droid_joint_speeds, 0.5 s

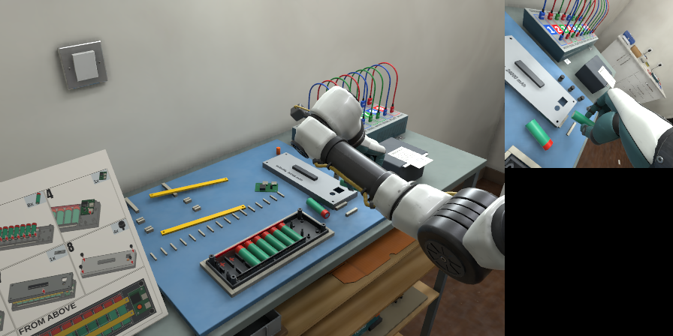R joints 34 27 63 -13 -95 73, 475 -558 91, -8 3 -100, -2 -100 -2, 4, tips 15 34 124, 15 62 125, 7 45 63, -10 42 56, -22 42 51. Torso joints 430. Base. Camera 124 170 595, 57 -64 -51, -75 -66 -1

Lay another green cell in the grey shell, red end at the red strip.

[0.09, -0.13, 0.28, 0.24, -0.05, -1.18, 1.00, 0.000, 0.000, 0.000, 0.000, 0.000, 0.000, 0.000, 0.000, 0.000, 0.000, 0.000, 0.000, 0.000, 0.000, 0.000, 0.000, 0.000, 0.000, 0.000]
